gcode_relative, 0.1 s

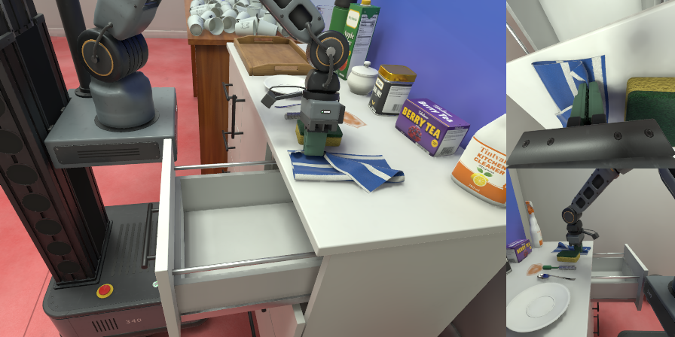R 465 -271 822, -4 -26 -97, 15 95 -26, 2. Camera 219 -758 1158, 19 78 -60, 98 -19 7

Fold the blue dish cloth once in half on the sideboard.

G91 G1 X0.4 Y0.2 Z0.1 A0.0 B0.0 C0.0 S0.0
